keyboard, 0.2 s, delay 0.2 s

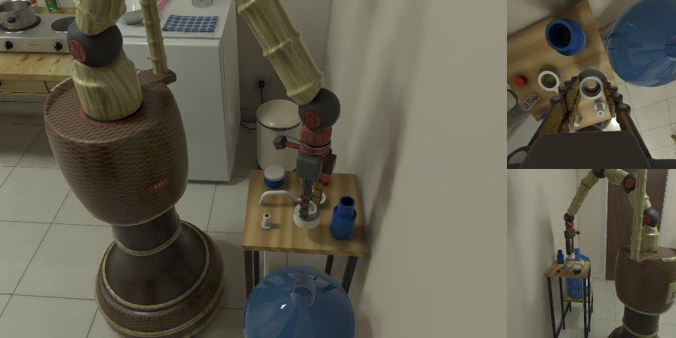R 122 746 664, 0 100 0, -41 0 -91, 42. Base. Camera 853, -1 69 73, 100 1 0

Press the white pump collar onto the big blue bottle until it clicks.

> a1 w1 x10
